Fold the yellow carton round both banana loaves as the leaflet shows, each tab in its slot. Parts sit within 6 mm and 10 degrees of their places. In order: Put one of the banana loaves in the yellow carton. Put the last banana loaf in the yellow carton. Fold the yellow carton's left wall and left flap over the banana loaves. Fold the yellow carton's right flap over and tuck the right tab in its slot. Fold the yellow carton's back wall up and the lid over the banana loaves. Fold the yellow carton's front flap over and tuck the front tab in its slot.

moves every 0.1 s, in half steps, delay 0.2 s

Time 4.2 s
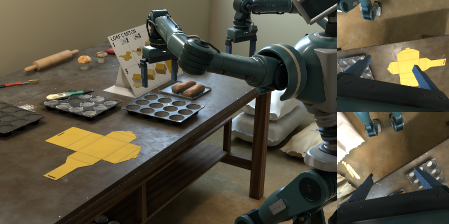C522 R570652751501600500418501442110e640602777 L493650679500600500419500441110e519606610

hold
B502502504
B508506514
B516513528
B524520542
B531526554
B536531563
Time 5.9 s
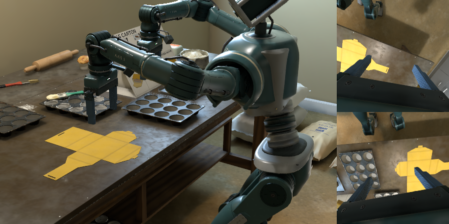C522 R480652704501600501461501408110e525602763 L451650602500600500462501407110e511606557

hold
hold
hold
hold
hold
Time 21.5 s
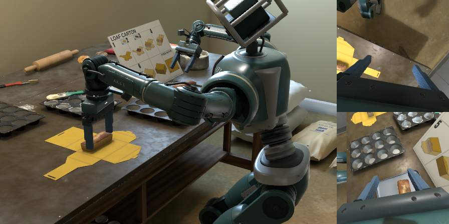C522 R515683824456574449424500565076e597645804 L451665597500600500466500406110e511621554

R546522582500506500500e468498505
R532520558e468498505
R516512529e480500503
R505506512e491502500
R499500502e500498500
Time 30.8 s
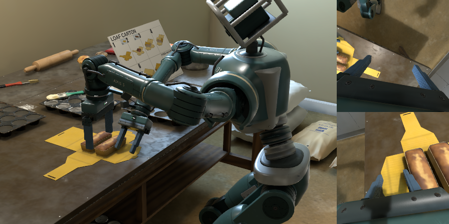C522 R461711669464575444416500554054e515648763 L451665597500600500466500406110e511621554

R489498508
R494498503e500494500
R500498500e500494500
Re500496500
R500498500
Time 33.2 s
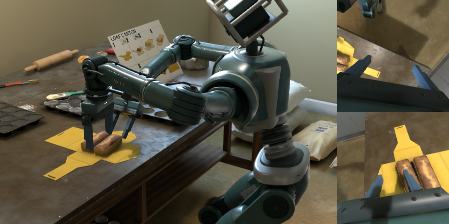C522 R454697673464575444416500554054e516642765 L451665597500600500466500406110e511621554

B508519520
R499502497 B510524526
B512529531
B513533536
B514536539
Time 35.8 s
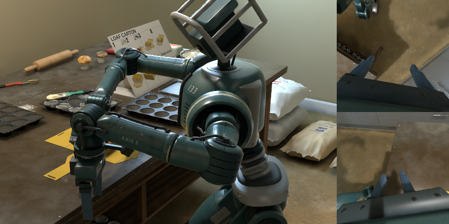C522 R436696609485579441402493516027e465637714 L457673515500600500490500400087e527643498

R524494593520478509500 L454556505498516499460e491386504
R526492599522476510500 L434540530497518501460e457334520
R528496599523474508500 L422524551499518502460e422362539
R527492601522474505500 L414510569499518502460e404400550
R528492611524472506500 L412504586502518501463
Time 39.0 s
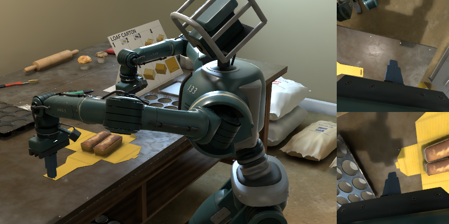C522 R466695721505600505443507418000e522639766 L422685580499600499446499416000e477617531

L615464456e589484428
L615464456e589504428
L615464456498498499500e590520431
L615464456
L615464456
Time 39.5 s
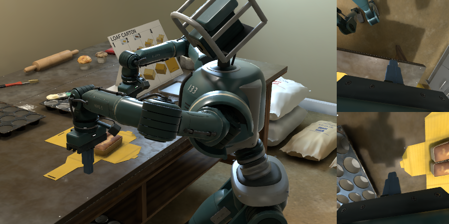C522 R467696724505600507445509417000e523640766 L451675569499600500446499416000e500615512

L614464458
L612464458
L593470464
L567480473
L535490485
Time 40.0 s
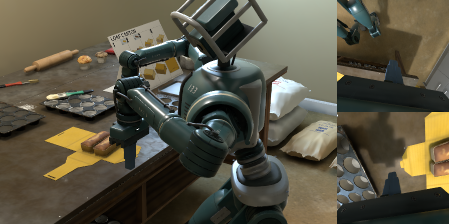C522 R467696723505600507445509417000e523640766 L479667559498600500446499416000e522631500

L513496493
hold
hold
hold
hold
L498500499503498499500
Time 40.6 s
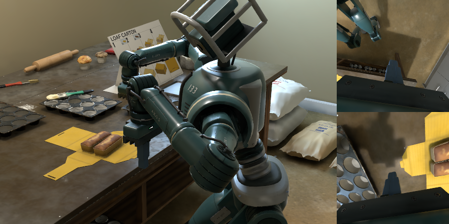C522 R467696723505600507445509417000e523640766 L484665557499600499446499416000e525634499

L495500497504496500500
L493502496507494499500
L490502497510492499500
L489504496513490498500
L485504494515490497500
L483506493520488497500
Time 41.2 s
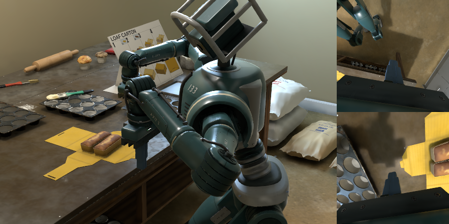C522 R467696723505600507445509417000e523640766 L482666557500600505450505413000e526638499

L479508493522486498500
L476510494523486496500
Re499500502 L473512495525486496500e504544500
L471516495528486495500e502556501
L464520499531484494500e495560504
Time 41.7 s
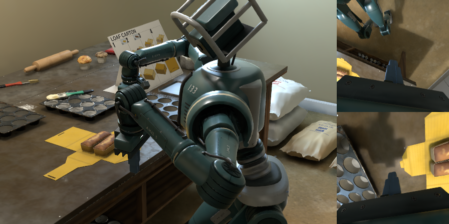C522 R467696723505600507445509417000e523640766 L477668555502597523461522411000e529646498

L462524502531486494500e494558506
L460526506531488494500e491558509
L457530513532490492500e482562513
L453532520533492490500e472562519
L450536529533496490500e462560523
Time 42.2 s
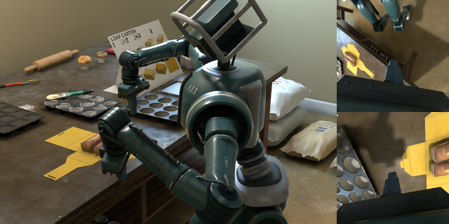C522 R467696724505600507445509417000e523640766 L468674555503587550473548417000e526662500

L447538539530498491500e456558526
L445538550528500490500
L444538561526502489500
L445536572522506489500e435540540
L446536582519510490500e429528543
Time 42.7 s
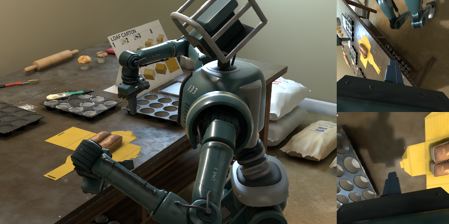C522 R467696723505600507445509417000e523640766 L454683565509570571480571433000e514677508

L448534590515512490500e424520547
L453532595509514491500e421512553
L457530600504514493500e420502554
L462528602498516495500e419490556
L467528603493518496500e419482561
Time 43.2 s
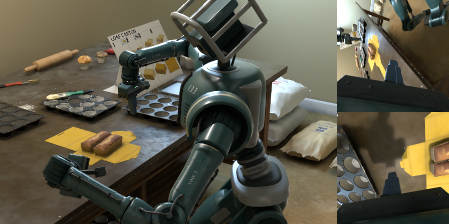C522 R467696723505600507445509417000e523639766 L441692588524558578481581445000e493681521

L470526597488518498500e423472562
L473526590483516502500e427464563
L474524581479516505500e434454562
L475524571477514508500e440448560
L475522559474512511500e447446560
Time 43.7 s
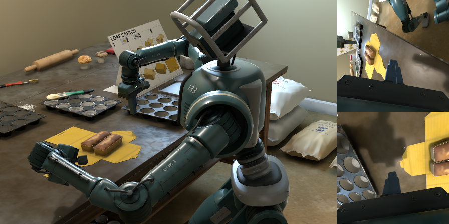C522 R467696724505600507445509417000e523639766 L433699614537565567474576441000e473673537

L471522545472512514500e452438558
L467516535471510516500e459438558
L462512523470508518500e468438555
L461508513469506519500e474438552
L456502506470504522500e477436551
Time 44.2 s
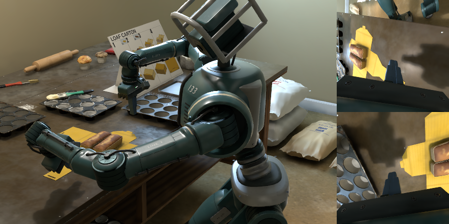C522 R467696724505600507445509417000e523640766 L425704626535583544459556428000e461658553

L453494499471504523500e483436548
Re500496500 L452488492472502521500e490442543
L454484488475500521500e496448537
L456482485477500522500e496456532
R500502500 L459480484480500521500e498458529
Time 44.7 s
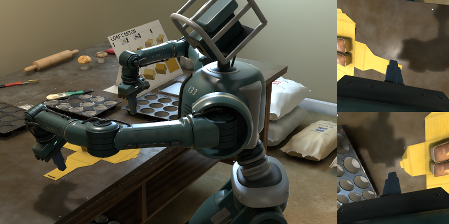C522 R467696724505600507445509417000e523639766 L414703626519596520449527418000e458643565

L462476486481500517500e500462530
L466478486485500515500e501472523
L472480489488500514500e501474519
L480484491490500510500e504478514
L488488493493500508500
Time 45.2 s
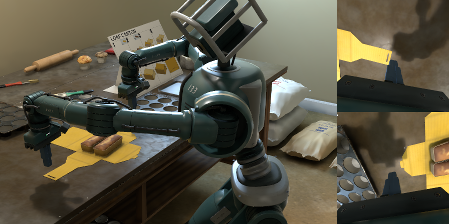C522 R467696724505600507445509417000e523639766 L404698622504600503446505416000e458634571

L493494496496500503500
L496498498
hold
hold
hold
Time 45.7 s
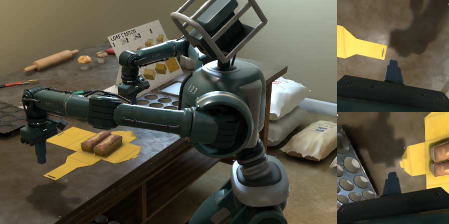C522 R467696724505600507445509417000e523640766 L401696621500600499446499416000e458632573

R500536500 L502536505
R500568500 L502570508500502500500
R500578500 L502582508
R498562499 L501562503
R498544499 L500544500
R500530500 L498530499e501512503
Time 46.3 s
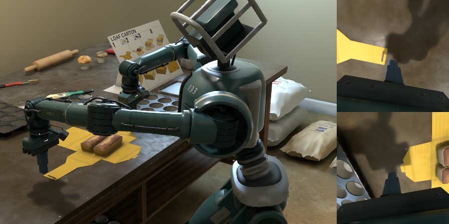C522 R467709724505600507445509417000e522642766 L401708623500600499445499416000e457640574

R500520500 L498520499e500504504
R500514500 L500514500
R500516500 L500516500500500500500
hold
hold
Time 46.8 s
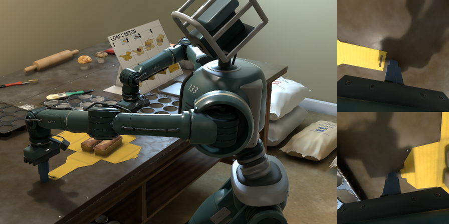C522 R467713723504600507445509417000e521642766 L401713623499600499445499416000e457641575

R499510497 L503508504
R497504494 L505504507
R492502486 L510502515
R486502479 L514502521
L509502516
R495504493 L505502507
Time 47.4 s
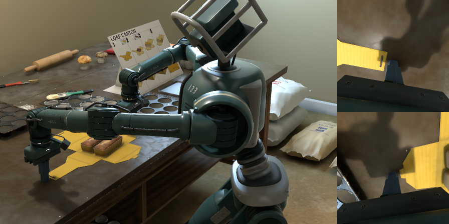C522 R466713722505600508445509417000e518642765 L402713624499600499446498416000e457641575

hold
hold
L502502505
L503502506
L505502507
hold
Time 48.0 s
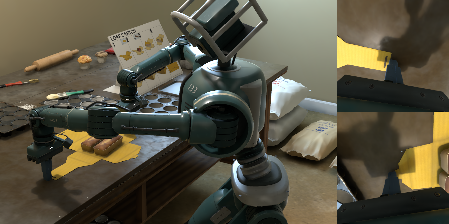C522 R465713721505600508445509417000e518642765 L403713625499600499446498416000e457641576

hold
L503496506
L503488506
L503476506
L504466509
L505454512
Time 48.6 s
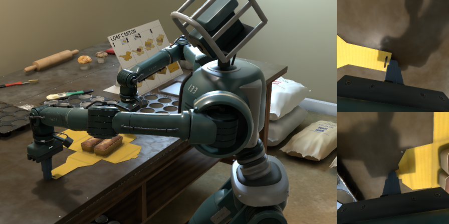C522 R465713721505600508445510417000e518642765 L403711625499600498446498416000e457640575

L509446516
L515438522e504462505
Re498494499 L520432529e506456510
L526432539
L530434549
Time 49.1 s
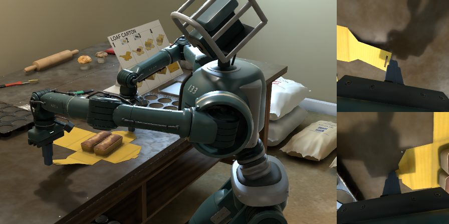C522 R465713721505600508445509417000e518641765 L405696629499600498446498416000e458632576

L538440560
L541448563501502498540
L532470550501502498540
L520492534501500498540
L514506524501500498540
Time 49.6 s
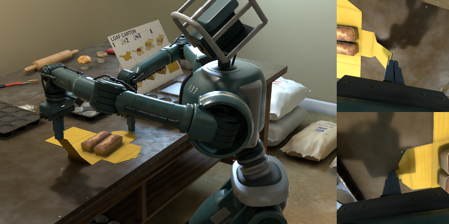C522 R465713721505600508445509417000e517641765 L413681641499600498445498416010e460624582

L514512524501500498540
L514518524501500498540
L514518521500500500540
L511500517501500503540
L511496517500500500540e505490512
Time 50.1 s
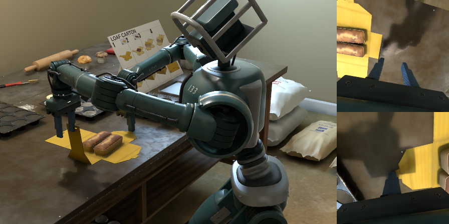C522 R465713721505600508445509417000e517641765 L417682646500600499446499416055e460625585

L510500519500500500540
L510500519
L511500517
L508504514
L498534499
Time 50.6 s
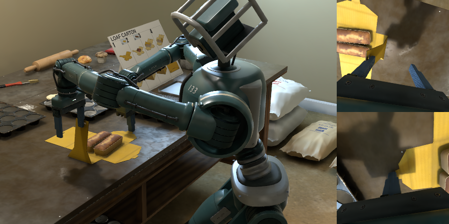C522 R465713721505600508445509417000e517641765 L420682651499600499446499416100e461623588

L486566479
L477588467
L475592466e489540483
L480588473
L486576479
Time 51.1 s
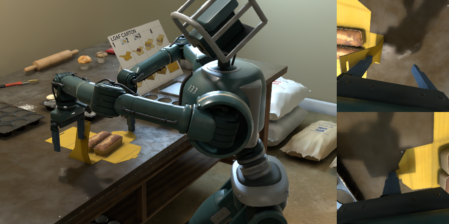C522 R465713721505600508445509417000e517641765 L417698646499600499445499416104e459631585

L491558484
L492540486
L493526492
L498518499
L506510510
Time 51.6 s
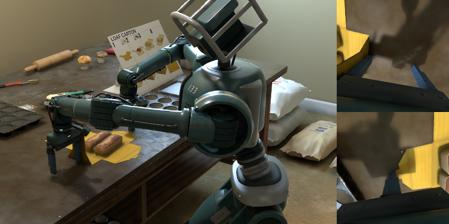C522 R465713721505600508445509417000e517641765 L414712642499600499445499416104e457639583

L511506517
L509502516
hold
hold
hold
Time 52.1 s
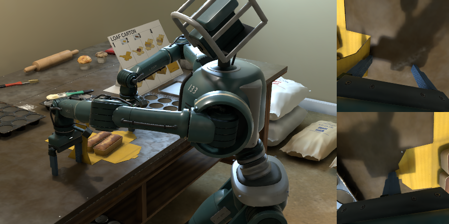C522 R465713721505600508445510417000e517641765 L416713644499600499446498416103e458639585

L503496506
L503492506
L503486506
L505486507
L506482510
L506480510
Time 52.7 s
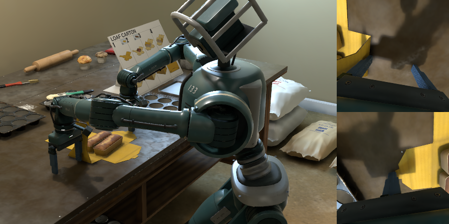C522 R465713721505600508445510417000e517641765 L416711644498600498446498416104e458638585

L508478514
L511478517
L514480521e504480514
L514482524e504484514
L518484526
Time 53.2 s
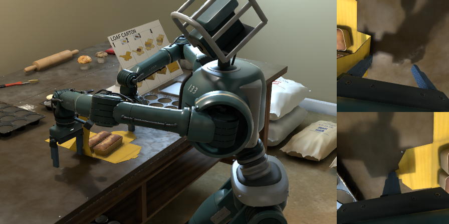C522 R465713721505600508445510417000e517641765 L417705647499600499446498416103e458635586

L518490526
L516500525
L514506524
L514510521
L513514518
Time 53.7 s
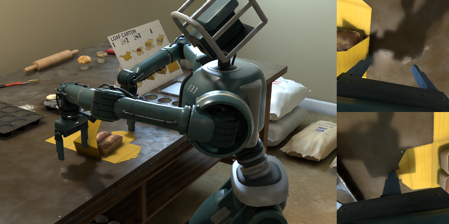C522 R465713721505600508445509417000e517641765 L421703652499600499445499416104e459633589

L509516516
L507514513
L503516506
L499520502
L497524496
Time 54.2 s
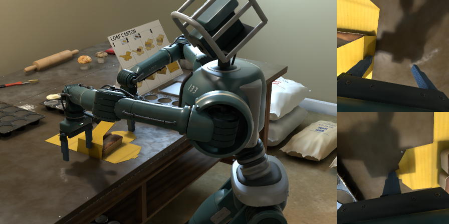C522 R465713721505600508445509417000e517641765 L423706656499600499445499416104e459635592

L497528494
L496530491
L493528492
L496520495
hold
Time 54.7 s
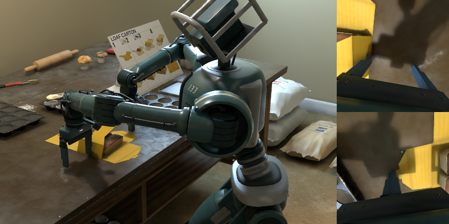C522 R465713721505600508445509417000e517641765 L422712654499600500445499416104e459639591

hold
R496502495506500497500
R493502492514500492500
R491502488516500488500 L498502499
R492502486515502490500
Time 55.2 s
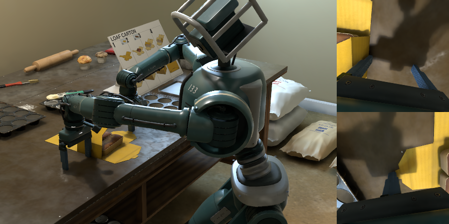C522 R465713721508599513446516417000e513640763 L422713654499600499445499416104e459640591

R492502489509502496500
hold
hold
R493502492496500503500
hold
R493500492
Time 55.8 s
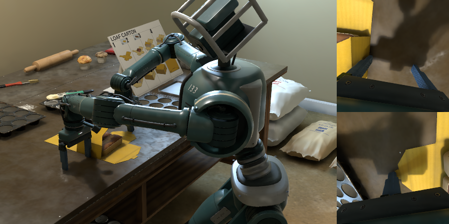C522 R465713720514597522446526420000e506638760 L422713654499600499446499416104e459640591

R495496493
R493494492
R493492492496500503500
R491490491
R492492489493500505500
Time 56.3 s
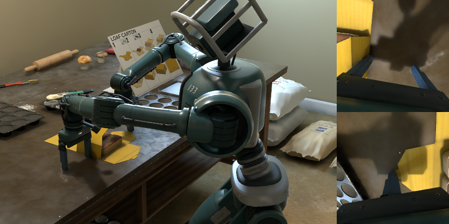C522 R465712720514597521446526420000e506638760 L422713654499600499445499416104e458640591

R492494489488500509500
R491498491483500511500
R491502491482500513500
R493506492483500511500
R497506494
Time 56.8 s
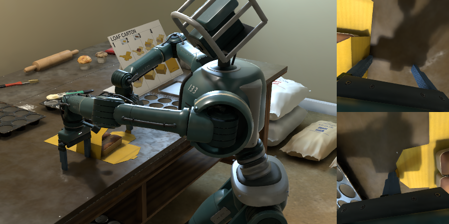C522 R463711718509599513446516418000e511639762 L422713654499600499446499416104e459640591

R497508494
R495508493
R496508495
R496506495
R496504495 L503498504
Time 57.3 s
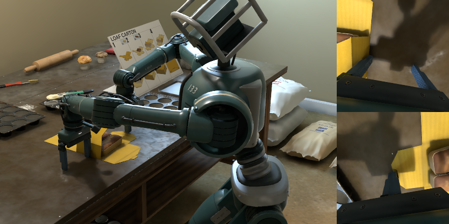C522 R462712716505600507445509417000e512640763 L422713654499600499445499416104e458640591

R496504495 L501486503e501488503
R496506495 L499472502e502478501
L496462498
R497506496 L496466495
R497506496496500503500 L495474493
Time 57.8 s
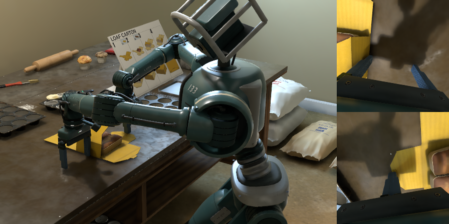C522 R462713716505600508445510417000e511640762 L422710653499600499445498416104e459636591

R499508497 L496490495
R500508500496500503500 L498506499
R500508500496500503500 L501520503
R500506500 L503520504
R502502501 L503516506
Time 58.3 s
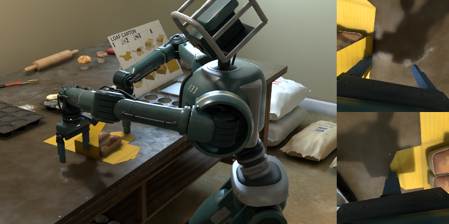C522 R461713715503600505445506417000e512640763 L421706652499600499445499416104e459636589

R504494505504500497500 L503514506
R507486508505500496500 L503514506
R507482515
R510488519501500498500 L503514504
R512498520
